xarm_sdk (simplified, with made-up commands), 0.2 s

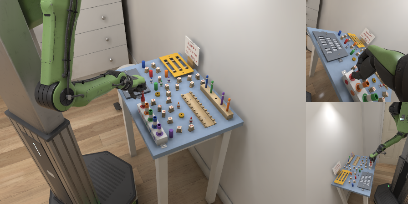R 260 -207 113, 14 -1 -99, 99 -1 14, 0, tips 15 28 125, 20 32 83, 5 37 69, -10 41 65. Base. Camera -436 -815 927, 58 44 -69, 57 -82 -4
arm.set_servo_cartesian([260.3, -207.1, 112.7, 171.9, 0.4, 89.3])
arm.set_gripper_position(0)
arm.move_thumb(15.0, 28.0, 124.6)
arm.move_index(19.5, 31.6, 82.9)
arm.move_middle(5.2, 37.0, 69.1)
arm.move_ring(-10.0, 40.6, 64.8)
base.move(0.0, 0.0, 0.0)

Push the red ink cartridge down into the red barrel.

arm.set_servo_cartesian([255.7, -206.2, 79.0, 172.6, 0.4, 88.7])
arm.move_thumb(14.6, 29.1, 124.3)
arm.move_index(19.5, 32.4, 79.4)
arm.move_middle(5.2, 37.2, 69.2)
arm.move_ring(-10.0, 40.2, 65.2)
